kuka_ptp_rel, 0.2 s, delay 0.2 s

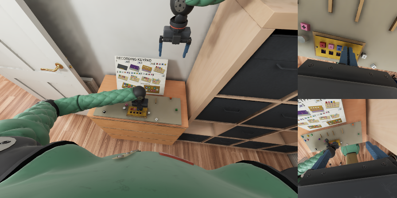R joints 127 30 -126 120 113 -63 74, 636 -61 461, 0 0 -100, 0 -100 0, 110. L joints 38 42 -73 120 47 -91 71, 525 109 48, 0 0 -100, -2 -100 0, 4. Torso joints 839. Camera 131 8 805, 54 5 -84, 10 -100 0

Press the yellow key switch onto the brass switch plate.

L: PTP_REL {A1 0.27, A2 0.10, A3 0.30, A4 0.49, A5 0.54, A6 -0.50, A7 0.10}
L: GRIP(18.7)
